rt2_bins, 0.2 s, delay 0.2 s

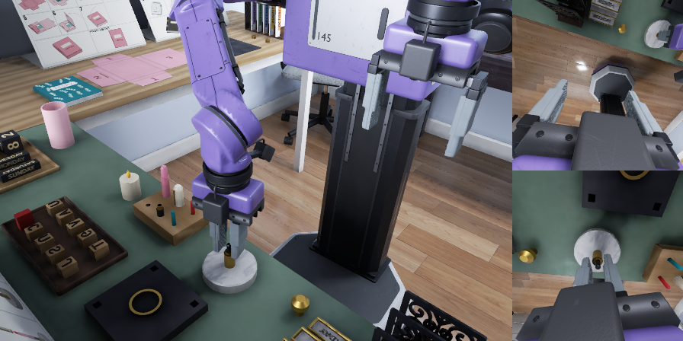R 557 44 64, 0 0 -100, 21 -98 0, 22. L 442 243 291, 0 0 -100, 0 -100 0, 94. Base. Camera 925 370 528, -67 -50 -55, -61 79 3

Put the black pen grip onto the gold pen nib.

0 126 107 148 128 128 128 188 128 128 128 128 128 128 0 128 128 128
